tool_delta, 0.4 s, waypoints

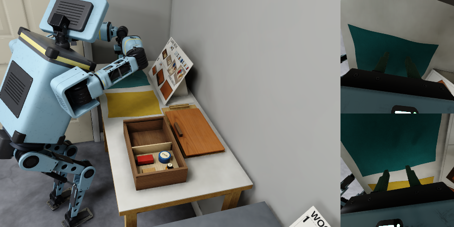R -208 837 1601, 0 100 0, 95 0 30, 45. L -267 844 1776, -1 100 -1, 95 1 30, 45. Base. Camera 920, 4 58 82, 100 -7 0

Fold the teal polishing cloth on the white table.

R503491567497500498500 L503492564496500497500 B500500500
